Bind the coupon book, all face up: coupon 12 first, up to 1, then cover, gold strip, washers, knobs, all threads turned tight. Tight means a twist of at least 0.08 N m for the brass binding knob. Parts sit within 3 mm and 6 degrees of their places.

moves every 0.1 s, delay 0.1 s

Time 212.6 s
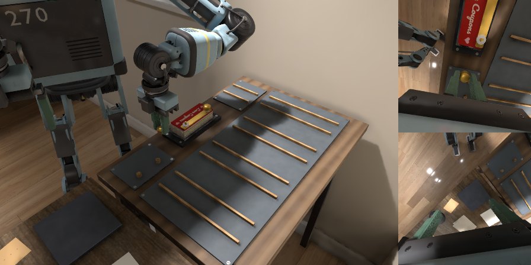C541 R411597362501600500595499532110e333551359 L475641420501600500575500434024e527587476

L535497526
L527502521
L516506513
L508507506
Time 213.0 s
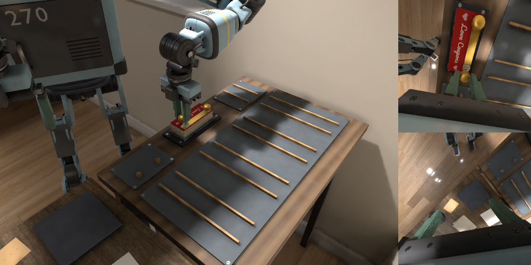C541 R411597363501600500595499532110e333551359 L486641429501600500575500434024e534575488

L503505502
hold
hold
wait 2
L500501499
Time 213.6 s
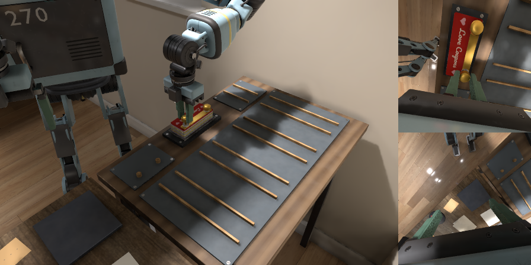C541 R411597362501600500595499532110e333551359 L487642430501600501575500434024e534575489

L500503499
L500504500
L500505501
L500505500
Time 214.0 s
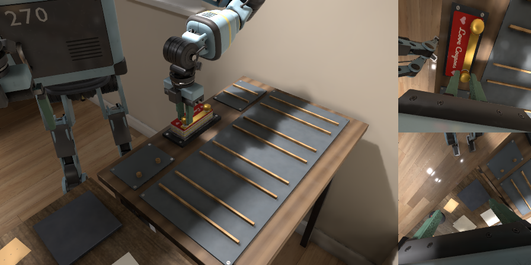C541 R411597362501600500595499532110e333551359 L487644430501600500575500434024e533575489

L500505500
L500504500
L500500500
hold
